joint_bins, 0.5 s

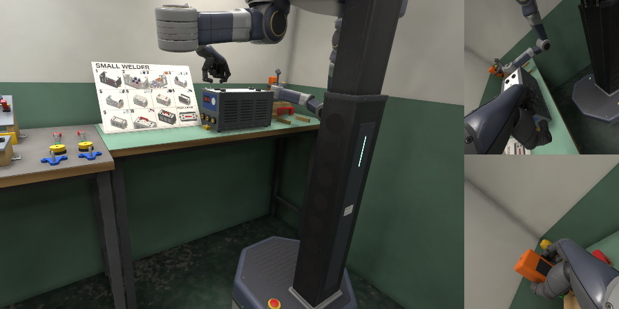R joints 26 18 -37 82 -77 -57 172, 620 -339 996, 99 -16 0, -16 -99 3, 40, tips 13 15 125, 21 70 126, 4 70 125, -13 70 121, -28 69 109. L joints 95 82 -80 119 121 -87 -64, 282 258 1031, 0 0 -100, 0 100 0, 16, tips 17 -25 106, 17 -69 107, 7 -43 74, -10 -41 66, -21 -39 60. Torso joints 598. Base. Camera -561 747 1104, 78 -53 -34, -55 -83 5

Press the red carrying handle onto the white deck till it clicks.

128 128 128 127 128 128 128 152 129 124 128 128 137 128 128 137 128 128 136 128 129 138 128 128 128 128 128 128 128 128 43 128 128 128 128 128 128 128 128 128 128 128 128 128 128 128 128 128 128 128
